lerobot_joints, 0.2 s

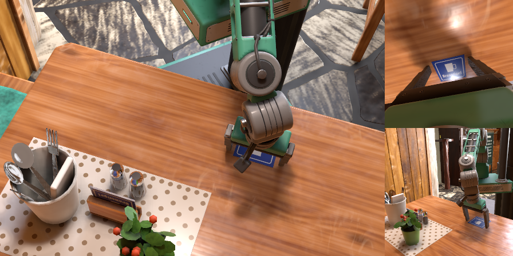R joints -69 38 23 70 -14 63 36, 189 473 16, -19 -19 -96, 70 -71 0, 110. Torso joints 496. Camera 613 894 1018, -27 -46 -85, -89 45 4
{"j1.pos": -69.0, "j2.pos": 37.6, "j3.pos": 22.7, "j4.pos": 70.3, "j5.pos": -14.4, "j6.pos": 63.2, "j7.pos": 36.3, "grip.pos": 100, "t1.pos": 495.8}

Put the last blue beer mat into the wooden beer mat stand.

{"j1.pos": -69.1, "j2.pos": 37.8, "j3.pos": 22.8, "j4.pos": 70.2, "j5.pos": -14.3, "j6.pos": 62.9, "j7.pos": 36.2, "grip.pos": 100, "t1.pos": 495.8}
